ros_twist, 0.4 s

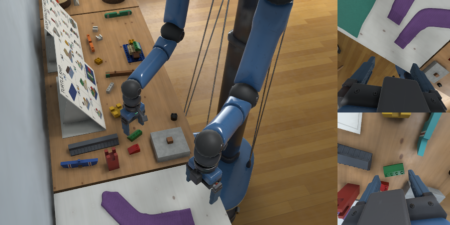R 447 -90 63, 0 0 -100, -99 -10 0, 73. L 527 394 262, 0 0 -100, 0 -100 0, 94. Base. Camera 1017 788 1258, -45 -52 -73, -77 64 2

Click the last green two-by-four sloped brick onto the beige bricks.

right_twist: {linear: {x: 0.000, y: -0.002, z: -0.098}, angular: {x: 0.00, y: 0.00, z: 0.00}}
right_gripper: {position: 0.073}
left_twist: {linear: {x: 0.000, y: 0.000, z: 0.000}, angular: {x: 0.00, y: 0.00, z: 0.00}}
left_gripper: {position: 0.094}
cmd_vel: {linear: {x: 0.000, y: 0.000}, angular: {z: 0.000}}
